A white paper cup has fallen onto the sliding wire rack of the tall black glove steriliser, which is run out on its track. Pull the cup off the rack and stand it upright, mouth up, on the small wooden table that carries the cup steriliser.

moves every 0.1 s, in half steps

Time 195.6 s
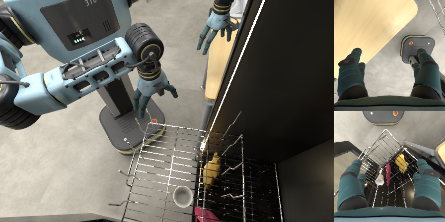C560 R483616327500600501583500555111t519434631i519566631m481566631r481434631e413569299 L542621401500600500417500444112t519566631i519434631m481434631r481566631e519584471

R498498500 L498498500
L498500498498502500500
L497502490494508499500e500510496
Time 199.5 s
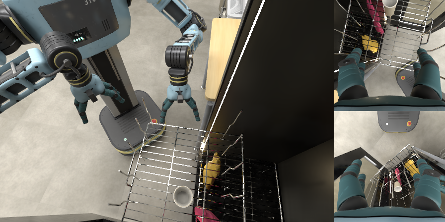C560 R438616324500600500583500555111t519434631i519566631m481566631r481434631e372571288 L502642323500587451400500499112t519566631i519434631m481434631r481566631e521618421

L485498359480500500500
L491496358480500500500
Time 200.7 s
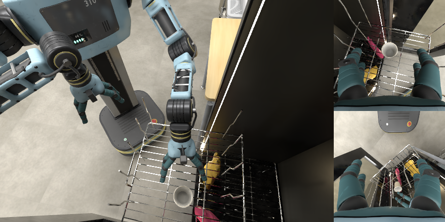C560 R438616324500600501583500555111t519434631i519566631m481566631r481434631e372572288 L503646275502577436400500497112t519566631i519434631m481434631r481566631e508616386

R500500502
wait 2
L502498502
hold
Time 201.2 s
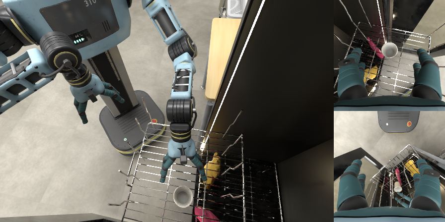C560 R438616324500600501583500555111t519434631i519566631m481566631r481434631e372572288 L503646275502577436400500497112t519566631i519434631m481434631r481566631e508616386

hold
R500504502 L500504502
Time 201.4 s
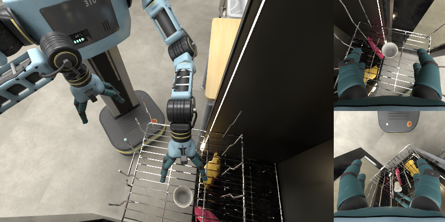C560 R438616324500600501583500555111t519434631i519566631m481566631r481434631e372572288 L503646275502577436400500497112t519566631i519434631m481434631r481566631e508616386

R500516502e498512500 L500516502e502514500
R500534502e498530500 L500536502e502532500
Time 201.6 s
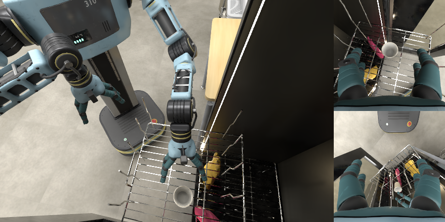C560 R438618324500600501583500555111t519434631i519566631m481566631r481434631e372572288 L503648275502577436400500497112t519566631i519434631m481434631r481566631e508616386

R500552502e498548500 L500554502e500550500
R500564502e498560500 L500564502e498558500
